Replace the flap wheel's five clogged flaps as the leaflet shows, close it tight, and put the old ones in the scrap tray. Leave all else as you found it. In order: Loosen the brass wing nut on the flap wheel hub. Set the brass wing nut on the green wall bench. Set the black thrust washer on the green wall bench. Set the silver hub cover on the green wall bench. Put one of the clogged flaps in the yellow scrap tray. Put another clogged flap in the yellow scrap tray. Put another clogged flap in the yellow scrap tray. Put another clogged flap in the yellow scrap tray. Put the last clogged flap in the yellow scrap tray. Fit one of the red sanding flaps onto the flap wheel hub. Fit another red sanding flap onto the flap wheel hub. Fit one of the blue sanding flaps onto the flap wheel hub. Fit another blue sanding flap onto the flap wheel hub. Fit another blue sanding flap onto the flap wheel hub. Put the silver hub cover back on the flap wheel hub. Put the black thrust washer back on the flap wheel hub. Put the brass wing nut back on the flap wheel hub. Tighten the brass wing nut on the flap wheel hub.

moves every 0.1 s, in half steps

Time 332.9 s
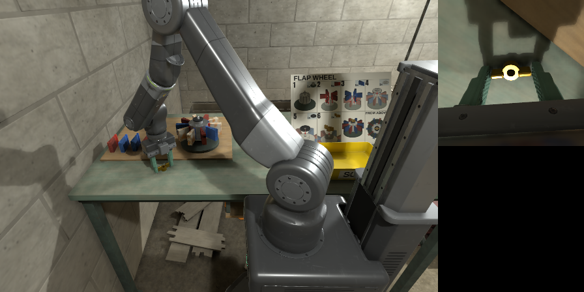C533 R443637430500600499578500563061e479503389

hold
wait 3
R501488498
R501472498
R503446497
R505424503
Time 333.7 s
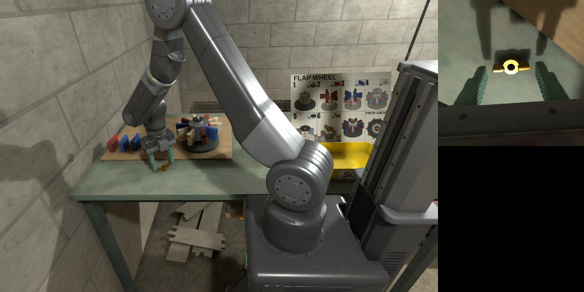C533 R443631429500600500578500563062e482500387

R516416518
R530418539500500500494
R544432558
R553444568
R557454573
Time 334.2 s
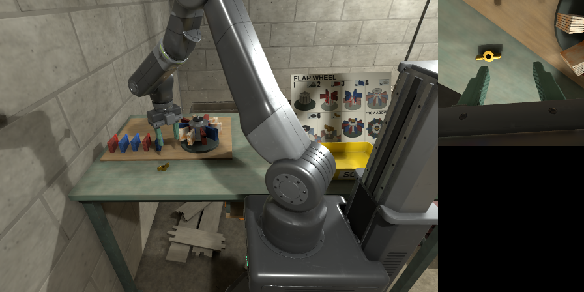C533 R452612441500600499578501563056e495492387

R559458574
R558460577
R558460577502500499500
R557460573
R556464569
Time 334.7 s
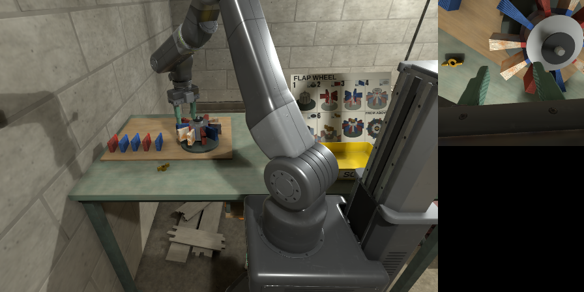C533 R467601462500600500578500563056e504491394

R549476561
R539492549
R524504531
R512512511
R502510501
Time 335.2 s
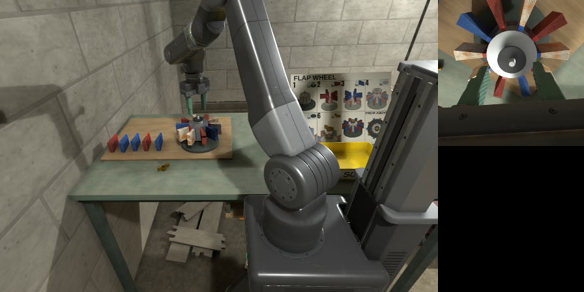C533 R475600473500600500578500563056e506493400

hold
hold
hold
R501512498
R501522498
R501528498
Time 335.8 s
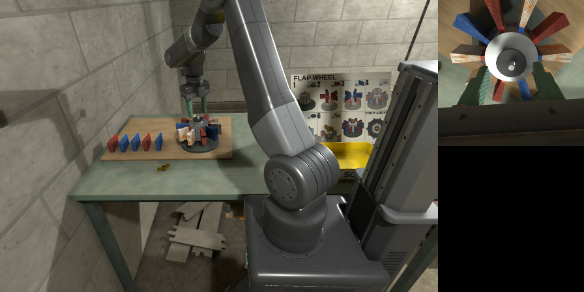C533 R475603473500600500578500563056e506494401

R501526498
R501520498
R501512498
hold
hold
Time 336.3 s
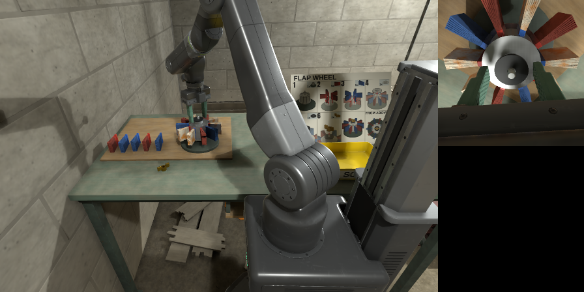C533 R475608473500600500578500563056e504495403

R500498500500500500474
hold
R501498498
hold
hold
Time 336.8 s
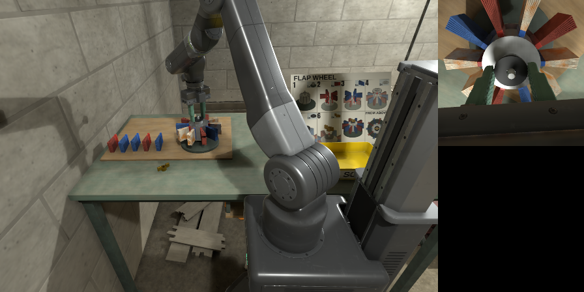C533 R475608473500600500578500563042e504495403

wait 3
R501484498
R501468498
R503448495
R505442488
R515464464
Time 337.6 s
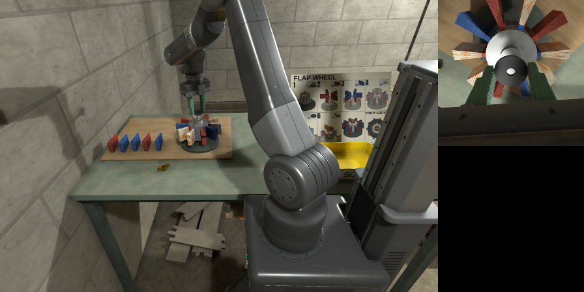C533 R476598472500600500578500563042e507492399

R526498440
R535528419
R538544410
R539554405
R539556405
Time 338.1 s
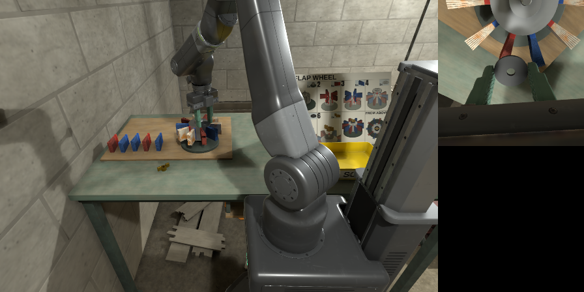C533 R484606452500600500578500563042e512485389

R538558408
R537564414
R532576424
R526584438
R515578460
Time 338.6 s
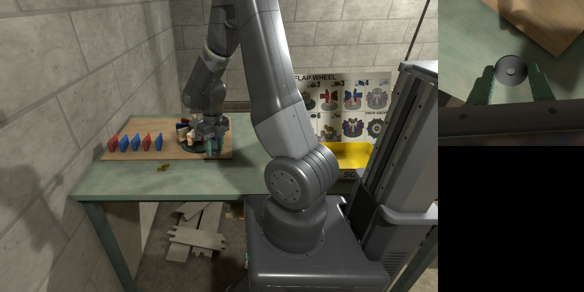C533 R492623432500600500578500563042e509486388

R506568479
R502550493
R501534498
R501520498
R501512498500500500514
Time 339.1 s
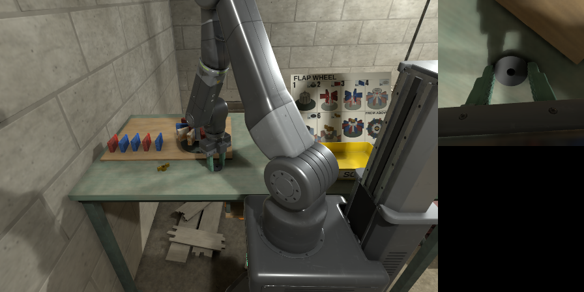C533 R494638429500600500578500563042e501493396

hold
hold
hold
hold
hold
R501500498
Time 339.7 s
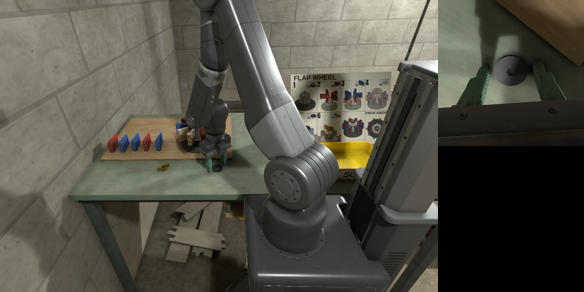C533 R494638429500600500578500563056e501493396

hold
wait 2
R499486498
R500470500
R500444500
R497422505500500500494
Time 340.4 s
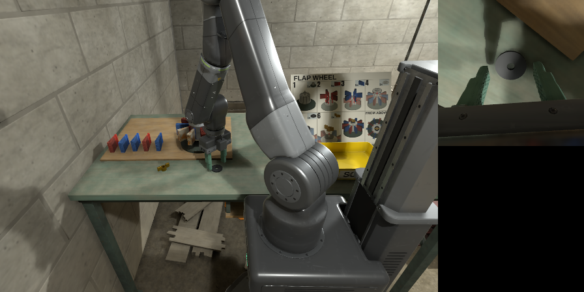C533 R494632429500600500578500563056e505489392

R490412524
R481416547
R472428569500500500500
R465442581
R463454588
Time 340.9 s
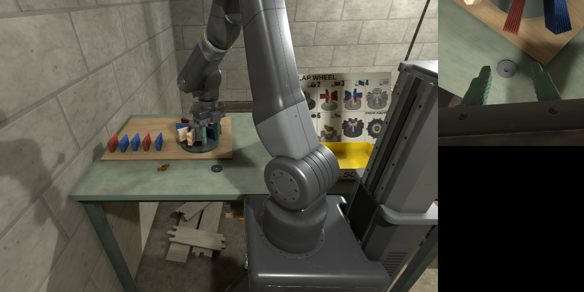C533 R488612443500600500578500563050e513484386

R462462590
R462466592
R464468590
R468472576
R474478562
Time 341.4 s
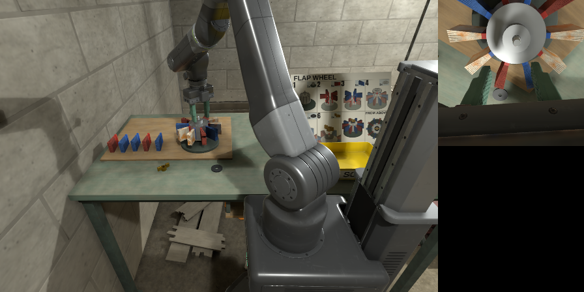C533 R478603467500600499578500563050e508490397

R483484540
R490490522
R496494509
R499496504
hold
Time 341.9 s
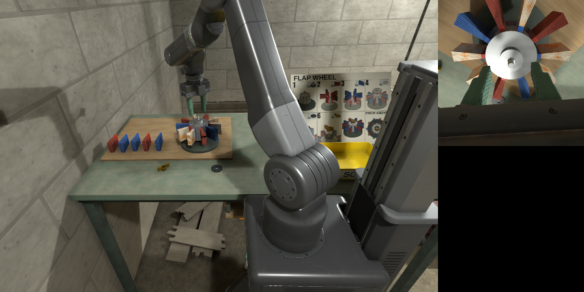C533 R475601473500600500578500563050e506493401

hold
hold
R501508498
R501520498
R499530498
R499534498
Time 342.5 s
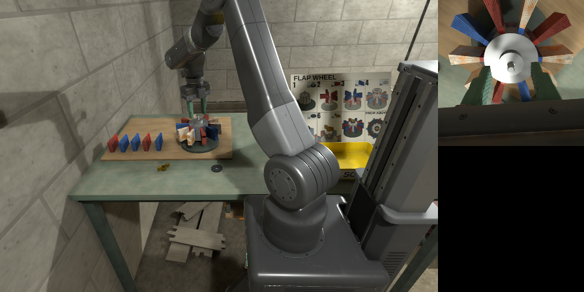C533 R475605473500600500578500563050e505494402

R501530498
R501522498
R501514498
R501508498
R501502498
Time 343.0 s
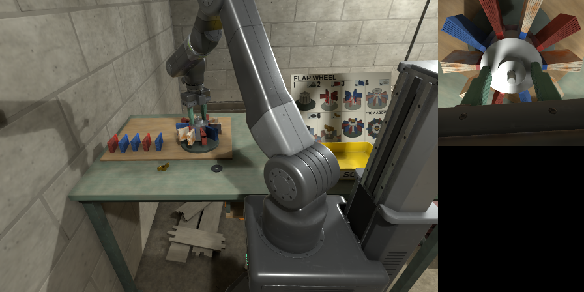C533 R475610473500600500578500563050e504496404

hold
R501498498500500500472
hold
hold
hold
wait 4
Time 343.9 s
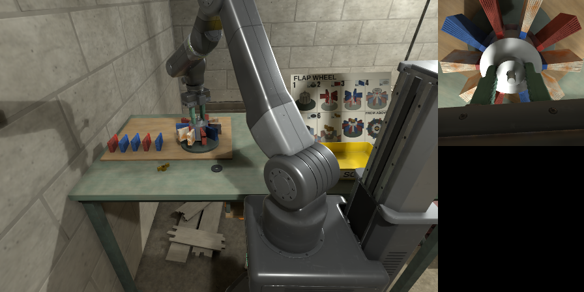C533 R475610473500600500578500563035e504496404

R499486498
R499472498
R501448498
R500434494
R497442476
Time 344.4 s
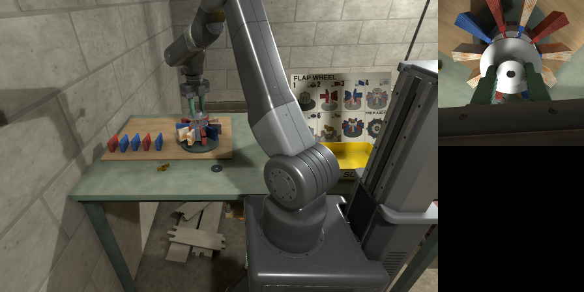C533 R475600472500600500578500563035e506493400

R495466454
R491494428500502500500
R488516410500506500500
R485528400500510500500
R487534398500514500500
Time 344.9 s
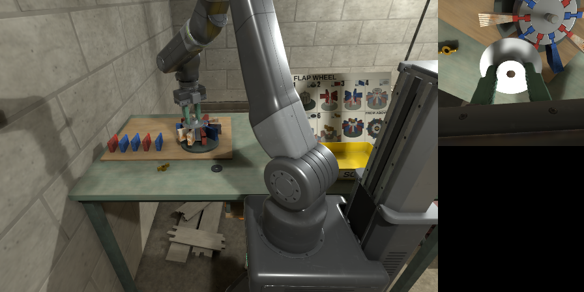C533 R472601454500600500580500560035e508486388

R488542401500516500500
R488550408500518500500
R489564420498518501500
R492576436499516502500
R497586461501516502500
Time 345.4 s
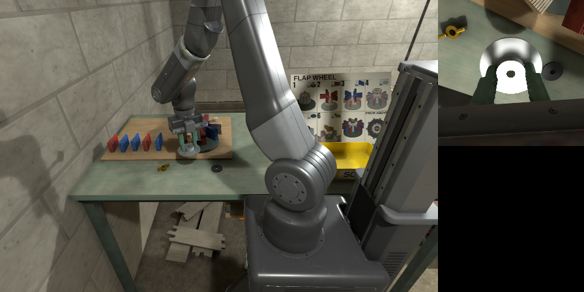C533 R469619431500600500589500545035e502486383

R499586482500514500500
R500572494500512500500
R501554498500510500500
R502536499
R502524499
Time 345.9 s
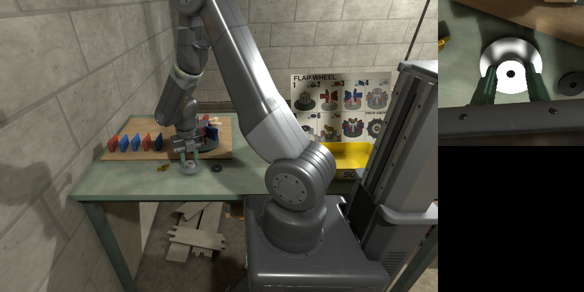C533 R469635430500600500593500538035e491495390

R501514498
R501508498501500502515
hold
R501500498500500500500
hold
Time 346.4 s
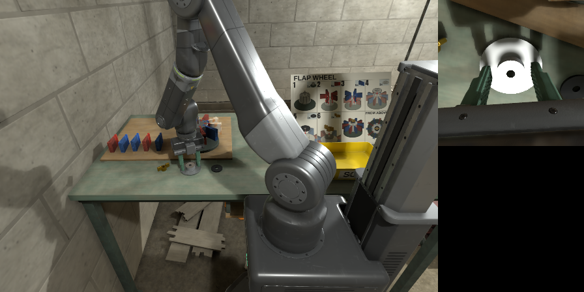C533 R469637429500600500593500537050e490496391

hold
R502498499
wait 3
R501484498
R501466498
R501436498
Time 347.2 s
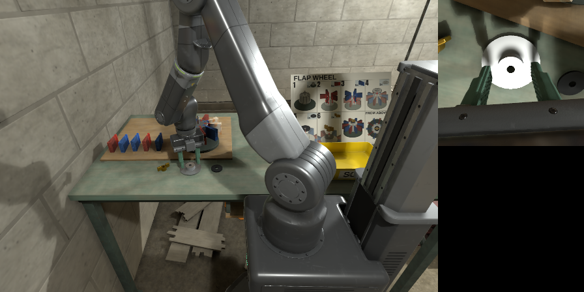C533 R469632429500600500593500538050e492494390

R501412504
R503402524
R504408549500502500475
R503424574500504500500
R504440593
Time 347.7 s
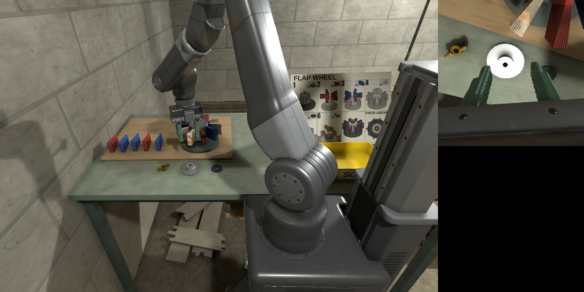C533 R469611439500600500593500536050e505486384

R504456605499504498500
R505466609500506500500
R505472609502506499500
R505474609502504499500
R505486609502504499500
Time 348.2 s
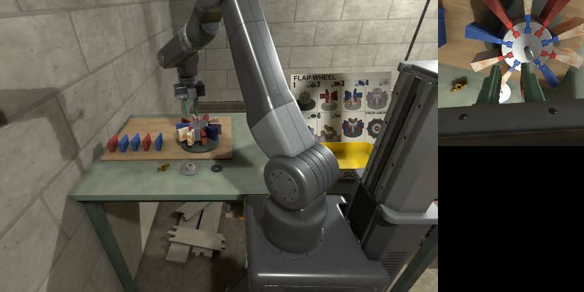C533 R470601471500600500595500532025e504493398

R506500605502506499500
R504524584
R502542556500504500500
R502540527
R500526508502502501500
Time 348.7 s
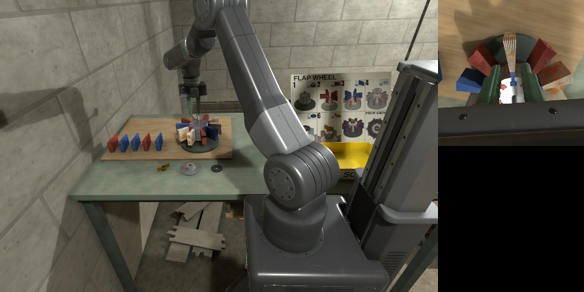C533 R471609488500600499596500529025e500504413

R502512499
hold
hold
hold
R501514498
R501530498
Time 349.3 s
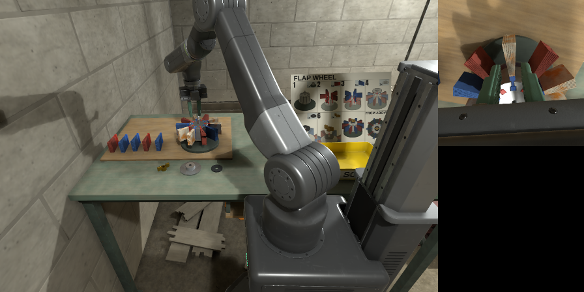C533 R471612488500600500596500528025e500505414

R502536499
R500530500
R501522498
R501514498
R501506498
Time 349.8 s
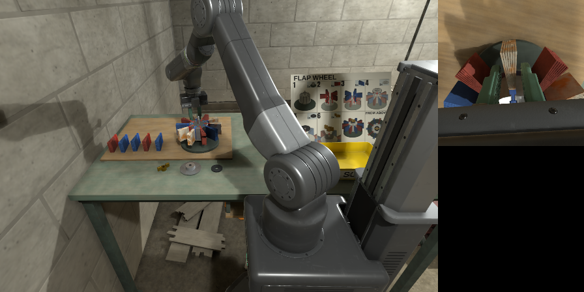C533 R471619488500600500596500528025e498508416

hold
hold
R501498498500500500475
hold
hold
hold
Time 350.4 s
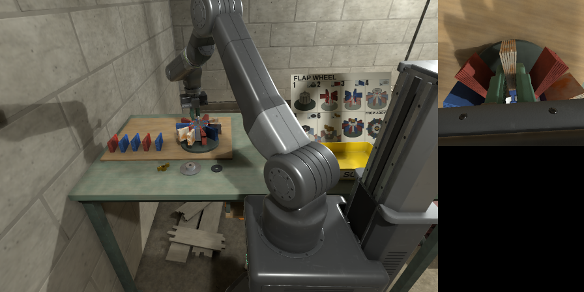C533 R471619488500600500596500528011e498508416

hold
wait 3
R501484498
R501466498
R501438498
R502416499
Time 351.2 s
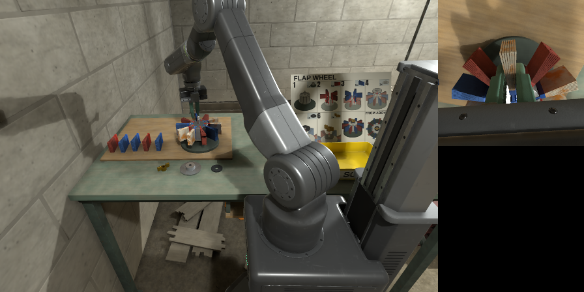C533 R471610488500600500596500528011e500505414

R501400498
R505404496
R526426490
R553456482500502500500
R581484472
